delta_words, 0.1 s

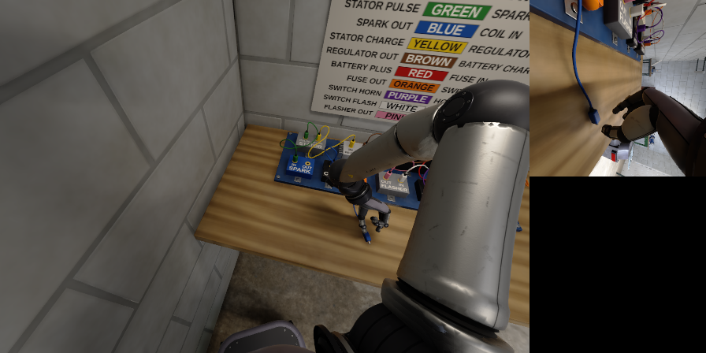R 296 569 265, 6 84 -54, 99 0 11, 14, tips 13 21 104, 13 59 106, 5 36 62, -9 34 55. Base. Head -14 52. Camera 615, 0 78 62, 100 0 0

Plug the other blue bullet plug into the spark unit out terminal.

R right 1 down 27 away 1 tipaway 0t500500500i499501500m500500500r500500500 B500500500
